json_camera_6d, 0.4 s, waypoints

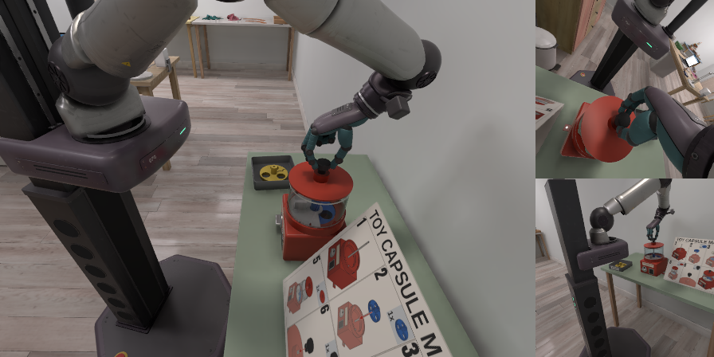R 123 -34 561, -3 79 61, -97 -17 17, 23, tips 12 28 124, 24 65 125, 7 67 125, -10 42 56, -22 42 51. Base. Camera 1293, 3 -79 -61
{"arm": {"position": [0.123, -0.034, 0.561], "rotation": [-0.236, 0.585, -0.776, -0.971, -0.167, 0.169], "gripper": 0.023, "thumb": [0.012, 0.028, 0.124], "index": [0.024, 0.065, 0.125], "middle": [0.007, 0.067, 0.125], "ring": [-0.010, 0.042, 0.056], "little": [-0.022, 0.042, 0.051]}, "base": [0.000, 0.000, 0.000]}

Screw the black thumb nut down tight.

{"arm": {"position": [0.122, -0.032, 0.560], "rotation": [-0.447, 0.535, -0.717, -0.894, -0.295, 0.338], "gripper": 0.008, "thumb": [0.020, 0.051, 0.115], "index": [0.023, 0.056, 0.122], "middle": [0.006, 0.053, 0.120], "ring": [-0.010, 0.043, 0.056], "little": [-0.021, 0.042, 0.051]}, "base": [0.000, 0.000, 0.000]}
